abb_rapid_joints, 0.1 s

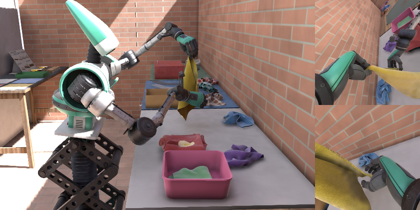R joints 56 5 -57 92 16 -51 107, 565 210 173, 13 89 -44, 98 -19 -9, 32, tips 15 23 124, 21 70 125, 4 70 125, -12 71 122, -27 73 109. L joints 103 68 -59 94 112 -73 -39, 536 268 397, 38 -10 -92, -40 88 -26, 0, tips 16 -42 124, 22 -53 126, 3 -48 124, -12 -47 122, -28 -49 110. Torso joints 223. Base. Camera 349 -1437 600, 0 96 -27, 100 0 -2
T_ROB_R: MoveAbsJ [56.3,5.3,-57.4,91.5,16.1,-50.9,107.1], vmax, fine, tool0;
T_ROB_R: g_MoveTo 32.4;
T_ROB_R: Set_thumb [15.3,22.8,124.0];
T_ROB_R: Set_index [20.8,70.2,125.3];
T_ROB_R: Set_middle [4.3,70.3,125.1];
T_ROB_R: Set_ring [-12.1,71.0,121.8];
T_ROB_R: Set_little [-27.5,73.1,109.1];
T_ROB_L: MoveAbsJ [103.0,68.5,-59.0,94.2,112.2,-73.0,-38.7], vmax, fine, tool0;
T_ROB_L: g_MoveTo 0.0;
T_ROB_L: Set_thumb [15.8,-42.0,124.4];
T_ROB_L: Set_index [22.0,-52.7,126.4];
T_ROB_L: Set_middle [3.2,-47.6,124.4];
T_ROB_L: Set_ring [-12.5,-46.8,121.8];
T_ROB_L: Set_little [-28.0,-48.9,109.7];
Set_torso [223.3];
Set_base [0.0,0.0,0.0];

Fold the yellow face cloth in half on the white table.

T_ROB_R: MoveAbsJ [56.2,5.4,-57.4,91.7,16.0,-50.9,107.1], vmax, fine, tool0;
T_ROB_R: g_MoveTo 29.7;
T_ROB_R: Set_thumb [15.3,24.8,124.0];
T_ROB_R: Set_index [20.8,67.2,125.3];
T_ROB_R: Set_middle [4.3,68.3,125.1];
T_ROB_R: Set_ring [-12.1,68.0,121.8];
T_ROB_R: Set_little [-27.5,70.1,109.1];
T_ROB_L: Set_thumb [20.0,-79.1,103.4];
T_ROB_L: Set_index [18.3,-27.1,114.1];
T_ROB_L: Set_middle [4.9,-40.0,119.3];
T_ROB_L: Set_ring [-12.4,-47.3,121.7];
T_ROB_L: Set_little [-28.0,-48.8,109.7];
